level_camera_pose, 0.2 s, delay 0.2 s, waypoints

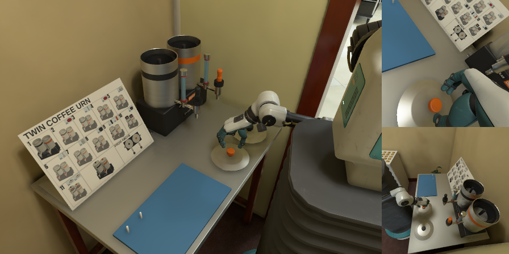R 162 757 807, 0 100 0, -99 0 17, 47, tips 15 16 124, 23 77 126, 7 78 125, -10 41 66, -22 39 60. Base. Camera 833, 0 64 77, 100 -1 0
R541689452500600500401500517047t500500500i500500500m500500500r500500500l500500500 B500500500

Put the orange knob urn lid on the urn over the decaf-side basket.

R541690452500600500401500517048i500501500r500500499
